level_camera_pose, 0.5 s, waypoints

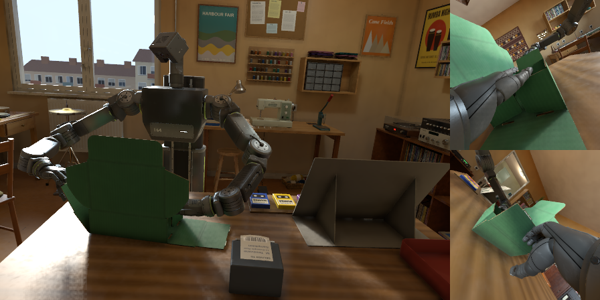R -482 411 925, 51 78 -36, 73 -62 -30, 54, tips 13 6 105, 17 72 105, 3 73 105, -11 73 102, -23 75 92. L -137 464 889, -56 80 21, 83 53 16, 39, tips 56 -75 73, 29 -122 80, 5 -131 84, -20 -124 78, -42 -106 65. Base. Camera 494, 1 25 97, 100 -6 0
R380603481551578464573438470054t500500500i500500500m500500500r500500500l500500500 L466616472444580521583553516039t500500500i500500500m500500500r500500500l500500500 B500500500

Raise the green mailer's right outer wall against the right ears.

R404598478560576475574435481055 L466618472445580522583553517045t503505503i500499499m500499498l498502500
